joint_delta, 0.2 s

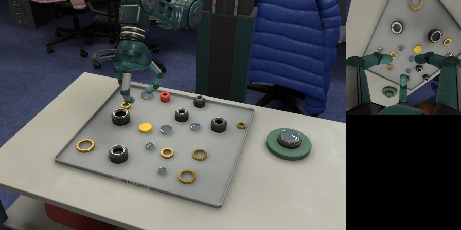R joints 11 37 86 11 -84 166, 614 -81 195, 1 1 -100, -100 -10 -1, 55, tips 0 -36 141, 31 18 141, -31 18 141. Torso joints 811. Base. Camera 1368 308 755, -75 -28 -60, -34 94 -1

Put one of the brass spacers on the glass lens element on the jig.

R547546416495543498499t500500500i500500500m500500500 B500500500
